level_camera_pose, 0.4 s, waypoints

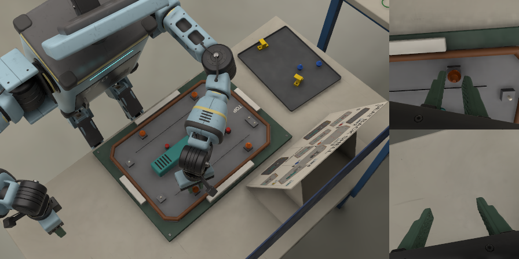R -445 1301 416, 0 100 0, -66 0 75, 70. L -37 1394 562, 0 100 0, -91 0 -41, 26. Base. Camera 1438, -2 87 49, 100 3 0
R389825354500600500434500575070 L491849390500600500409500459026 B500500500

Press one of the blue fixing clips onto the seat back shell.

L493841394500600500409500459026
